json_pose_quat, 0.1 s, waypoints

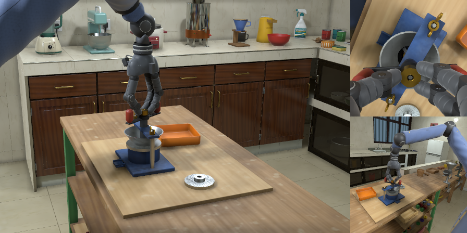R 713 -45 198, 0 1 -100, 93 37 0, 18, tips 0 -21 175, 15 20 177, -15 19 176. Base. Camera 207 -1338 616, 41 86 -30, 90 -43 2
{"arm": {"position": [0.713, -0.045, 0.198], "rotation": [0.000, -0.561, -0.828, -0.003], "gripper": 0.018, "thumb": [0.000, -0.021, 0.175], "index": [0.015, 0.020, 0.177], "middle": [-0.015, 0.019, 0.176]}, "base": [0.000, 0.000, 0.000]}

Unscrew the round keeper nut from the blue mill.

{"arm": {"position": [0.714, -0.045, 0.198], "rotation": [-0.002, -0.203, -0.979, -0.004], "gripper": 0.003, "thumb": [0.000, -0.002, 0.167], "index": [0.015, 0.007, 0.172], "middle": [-0.015, 0.008, 0.172]}, "base": [0.001, 0.000, 0.000]}
